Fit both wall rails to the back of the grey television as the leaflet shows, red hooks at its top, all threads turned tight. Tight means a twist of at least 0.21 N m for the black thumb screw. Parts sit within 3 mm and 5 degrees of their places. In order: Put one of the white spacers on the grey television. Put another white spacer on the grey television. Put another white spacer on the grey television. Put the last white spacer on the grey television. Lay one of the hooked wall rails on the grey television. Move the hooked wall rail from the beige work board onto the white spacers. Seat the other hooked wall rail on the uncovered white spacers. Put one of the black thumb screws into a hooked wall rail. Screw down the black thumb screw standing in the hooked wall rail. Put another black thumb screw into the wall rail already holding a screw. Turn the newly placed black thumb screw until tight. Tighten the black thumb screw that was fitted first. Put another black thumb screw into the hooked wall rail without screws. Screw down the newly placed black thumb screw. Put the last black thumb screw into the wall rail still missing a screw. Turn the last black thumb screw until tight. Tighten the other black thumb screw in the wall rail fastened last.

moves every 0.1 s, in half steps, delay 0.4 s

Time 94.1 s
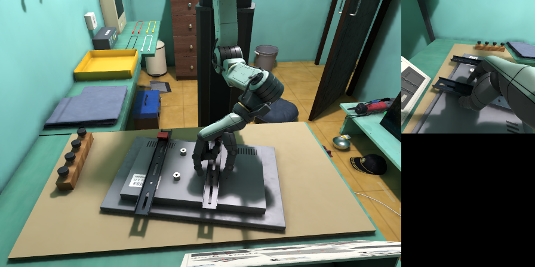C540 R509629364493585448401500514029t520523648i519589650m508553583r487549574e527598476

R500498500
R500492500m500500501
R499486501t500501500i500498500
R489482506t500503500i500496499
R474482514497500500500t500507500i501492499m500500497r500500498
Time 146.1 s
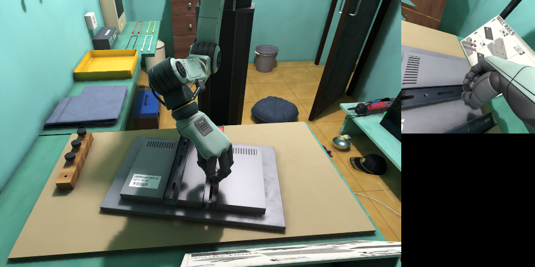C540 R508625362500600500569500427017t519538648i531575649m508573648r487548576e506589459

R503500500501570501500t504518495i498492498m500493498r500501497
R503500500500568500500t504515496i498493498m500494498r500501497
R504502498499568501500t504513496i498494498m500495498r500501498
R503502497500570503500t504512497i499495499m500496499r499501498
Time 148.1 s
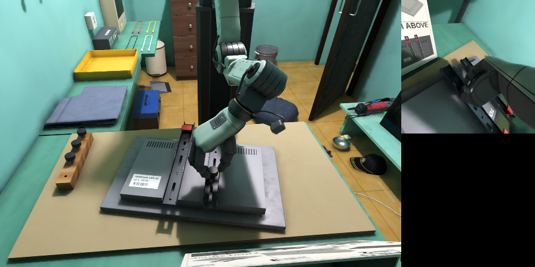C540 R509625362500600501405501468022t518535648i531576649m508575649r486552568e527588456

R497500500499430499500i500501500m500503500r500498504
R499500501499432499500t501499500r500499506
R499500501499432499500i500502501r500499506
R499502501500432500500m500501501r500499507
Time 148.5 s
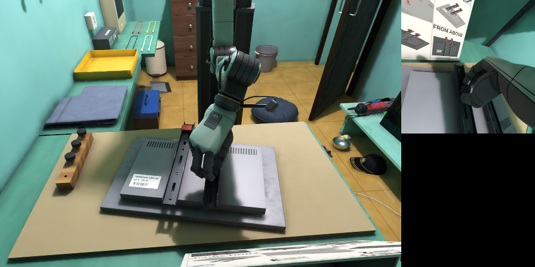C540 R509625362500600501439500421026t519533648i531579649m508577649r486552568e522595468

R499500499501432499500
R499500499500432497500r501499504
R497502500500430497500
R497500500501428499500t500502501i500496500m500497500
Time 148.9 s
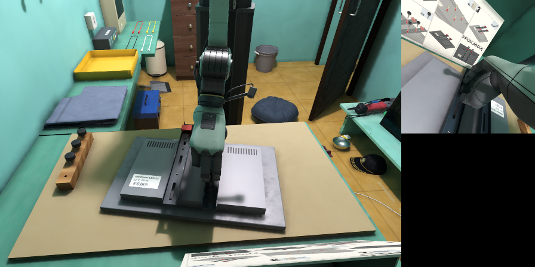C540 R509625362499600500487500401029t519532648i531580650m508580649r486550574e517597473

R500500500501428499500t500504501i500494500m500495500r500500501
R500500500501426499500t500504500m500495500
R499500499501440499500t500504499i500497499m500498499
R499500499501464499500t501510497i499495498m500496498r500500497
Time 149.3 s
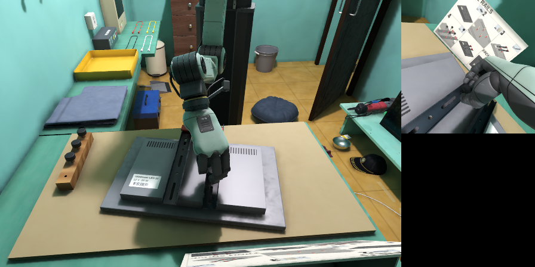C540 R509625362500600500540500408029t519532648i531580650m508580650r487549579e511595469

R500500500501492499500t501515496i499492498m500494498
R501498501500518500500t501517495i499491497m500494497r500500496
R501498501500544500500t501518494i499490497m500494497r500500496
R500500500501564501500t501511497i499494498m500497499
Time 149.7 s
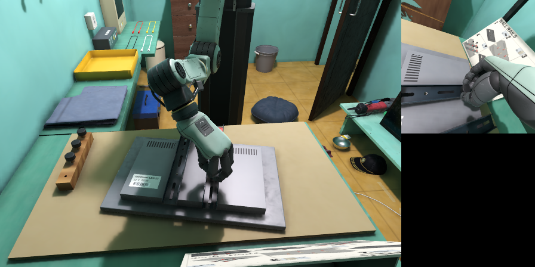C540 R509625361500600499578500437021t520535649i531576650m508575649r487549580e505588458

R500500500500572500500t502512497m500496499r500500497
R501500501500572500500t502514496i498493498r500501497
R503500500500570500500m500495498r500501497
R501500499499568501500t503513497r500501497
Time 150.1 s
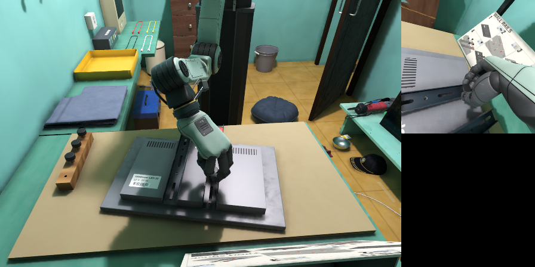C540 R509625362500600500563500423018t519537648i531575650m508574649r487549574e506590461

R501500499499568501500m500496498r500501497
R501500499501568501500i499494498
R501500499501568501500t503512497r499501498
R501500499501570501500t503511497r499501499
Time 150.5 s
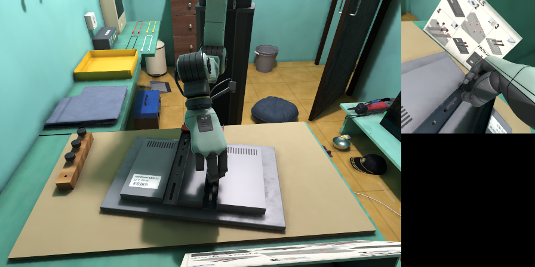C540 R509625362501600500514500401018t519537648i531575650m508574649r487550571e513596470

R501500499501570501500m500497499
R501500499500572503500i499495499
R501500499500574503500
R501500499501576501500
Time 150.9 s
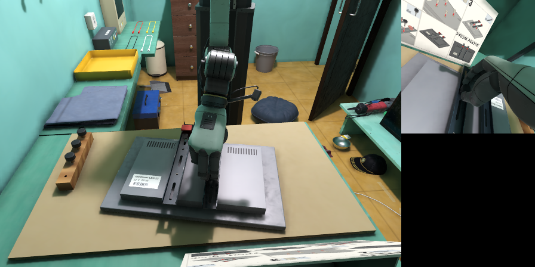C540 R509625362501600500462500407018t519537648i531575650m508574649r486551568e518597473

R500500497503580500500
R501500496503582500500
R500500497501578501500t503510497
R500498497501550501500
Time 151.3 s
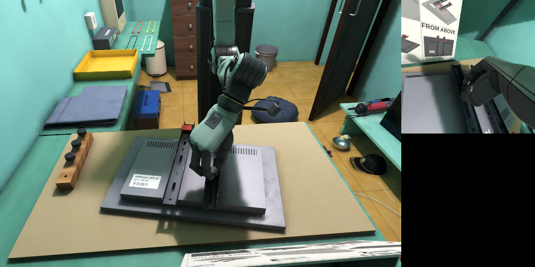C540 R509625362500600499419500442018t519537648i531575650m508574649r486551567e523594467

R500498497503518500500
Rt504511497
Rt504512497i499494498
Rt503510498i499495499
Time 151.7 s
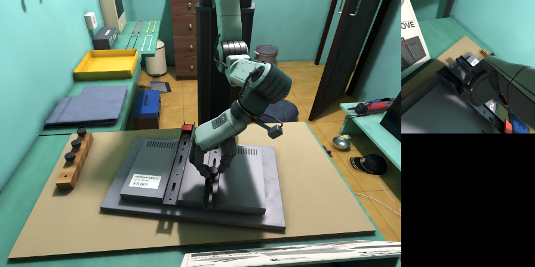C540 R509625362500600499400500495019t519536648i531574650m508574649r486551567e528586453

R500498497500492500500t501504499i500498499m500499499
R499498499500482500500t500499500i500501500m500501500
R500500500501458499500
R500500500503432500500i500501500m500501500
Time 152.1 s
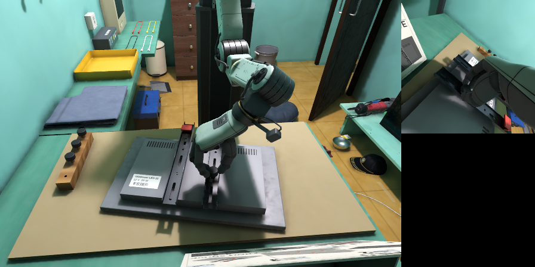C540 R509625362500600500400500499018t519537648i531574650m508574649r486551567e528584450

R500502503500420500500t500499500i500502500m500501500
R499500501500422500500t500498500i500503500m500503500
R499500501500424500500t500497500i500503500m500503500
R499502501499426499500i500503500r500500501
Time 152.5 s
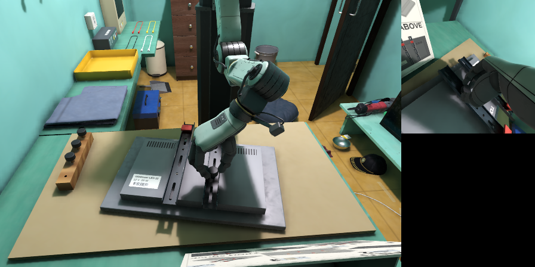C540 R509625361500600500403500476022t519535648i531575650m508575649r486551567e527587454

R499504501499428499500t500499500i500503500m500502500r500498506
R500502500500430500500m500501501r500499506
R500500500500432500500t501500500m500501501r500499507
R499502501500432497500r501499506
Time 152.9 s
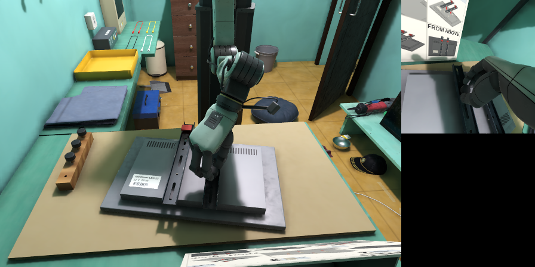C540 R509625362500600500433500425027t519532648i531578650m508578649r486551567e523594467

R499502501500432497500m500501500r501499505
R500500500501432499500
R500502500501432499500r500500502
R499500499500432497500m500499500
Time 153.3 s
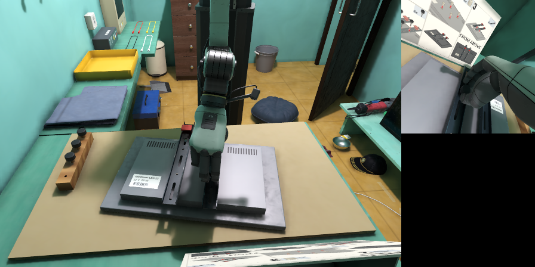C540 R509625362499600500481500402030t519532648i531581650m508580650r486550575e518597473

R497500500501430499500t500503500i500496500m500496500
R499500501501426499500t500504500m500495500
R500500500501428499500t500504500i500495500m500495500
R499500499501448499500t500504500i500496500
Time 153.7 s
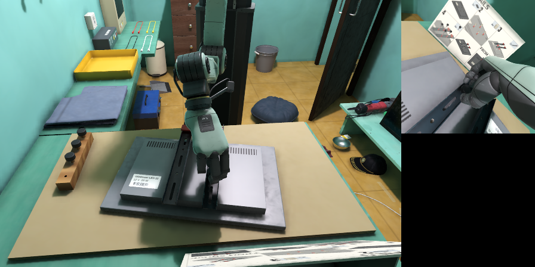C540 R509625362499600500532500405030t520532648i531581650m508581650r487549579e512595470

R500500500501474499500t500504499i499498499m500498499
R501500501501504499500t501515496i498493498m500494497r500500497
R501500501501530499500t502524492i498489496m499490495r500500496
R501500501500552500500t502521493m499491496
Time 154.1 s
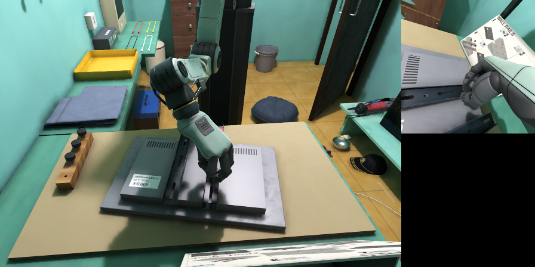C540 R509625361499600499576500435022t520535649i531577650m508575650r487549580e506589459

R501498501500568500500i499489497m499491497r500500497
R503498500500574500500t503519494i499490497r500500497
R503500500500572500500t504518494m500492497r500500497
R503500500500570500500t504517495i498492498m500494498r500500497
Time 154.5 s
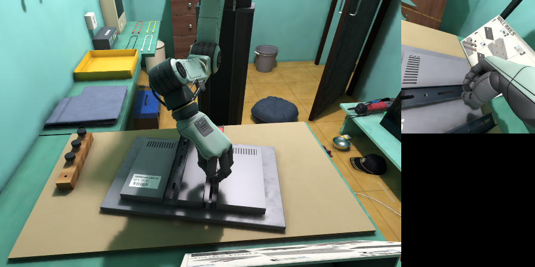C540 R509625362500600500569500428017t519538648i531575649m508573649r487549577e506589459

R503500500500570500500t504515496r500501497
R503500500501570501500t503514496i498493498m500495498r500501497
R504500498501568501500t503512497m501496499r500501497
R503500497500570503500t503511497i499494498m501497499r500501497
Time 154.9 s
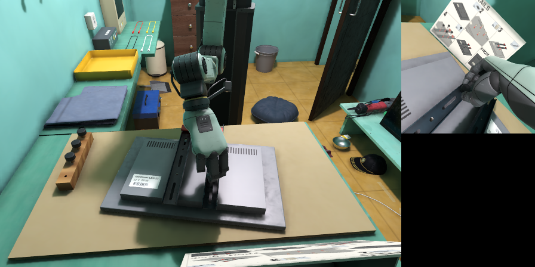C540 R509625362501600500522500402017t518538648i531575649m507573649r487549573e512595469

R501500499499570501500
R503500497500570500500t503510497r499501499
R503500497501572501500i499495499
R503500497501576501500m500497499
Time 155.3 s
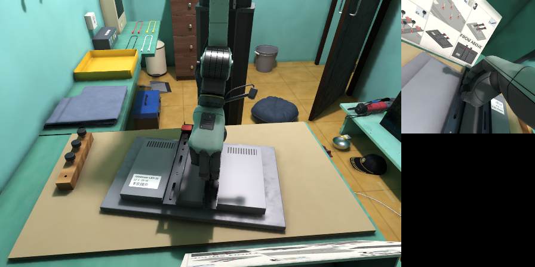C540 R509625362501600500470500405018t518537648i531575650m508573649r487550569e517597473

R503500497500580500500t504513497
R503500497501582501500i499494498
R501500496501582501500
R501500496501566501500t502507498i499496499m500498499
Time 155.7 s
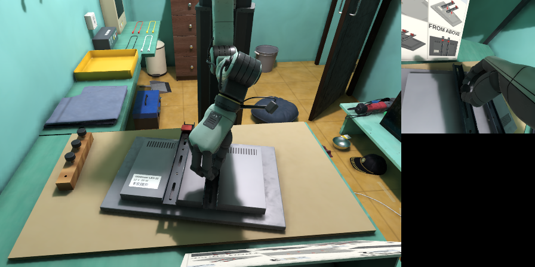C540 R509625362500600500425500434018t518536648i531575650m508573649r486551567e522595468

R501498496501528501500t500501500i500499500m500499500
R500498497500486500500t500499500i500501500m500501500
R500500497501448499500t501499500
R501500499501424499500t501499500i500501500m500501500
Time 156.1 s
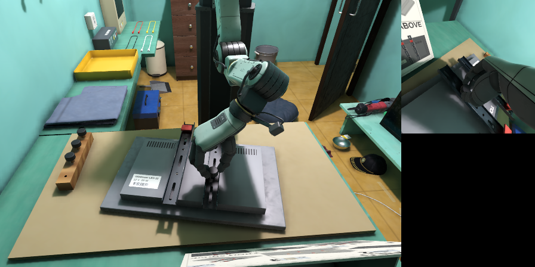C540 R509625362500600499401500489018t518537648i531575650m508573649r486551567e527587455

R500500500500420500500i500502500
R499500501497422500500t500497499i500504500m500503499
R499500501499426499500
R499500501499430499500t500498500
